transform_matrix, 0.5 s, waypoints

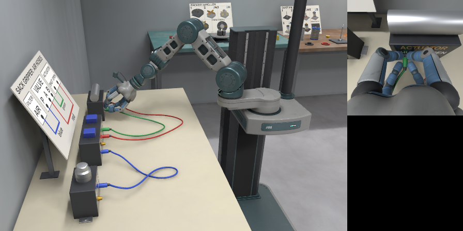R -118 -711 63, 2 -78 -63, -72 43 -55, 21, tips 0 -18 156, 18 0 156, 0 22 156, -22 0 156. Base. Camera 1375 -604 747, -88 12 -45, 14 99 0
matrix: -0.696 -0.717 0.021 -0.118 -0.463 0.427 -0.776 -0.711 0.548 -0.550 -0.630 0.063; gripper: 0.021; thumb: 0.000 -0.018 0.156; index: 0.018 0.000 0.156; middle: 0.000 0.022 0.156; ring: -0.022 0.000 0.156
base: 0.000 0.000 0.000

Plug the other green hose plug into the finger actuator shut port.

matrix: -0.701 -0.713 0.012 -0.120 -0.295 0.274 -0.915 -0.693 0.650 -0.645 -0.402 0.059; thumb: 0.000 -0.020 0.157; index: 0.019 0.000 0.157; middle: 0.000 0.020 0.157; ring: -0.021 0.000 0.157
base: 0.000 0.000 -0.001
